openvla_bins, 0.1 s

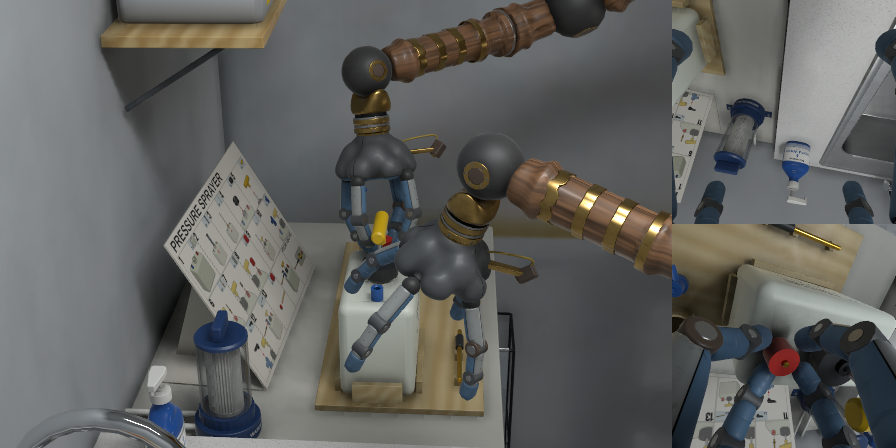R 78 29 1864, 10 98 14, -56 17 -81, 35, tips 0 -29 179, 26 1 179, 0 25 179, -27 1 179. L 99 148 1503, -31 77 56, 67 59 -45, 195, tips 0 110 179, 110 0 179, 0 -110 179, -110 0 179. Base. Camera 1084, -3 -89 -45

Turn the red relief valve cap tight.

128 128 128 128 124 126 47 128 128 128 128 128 128 128 129 128 128 128 128 128 128 128 128 128 128 255 128 128 128 128 128 128 128 128 128 128 128 128 128 128 128
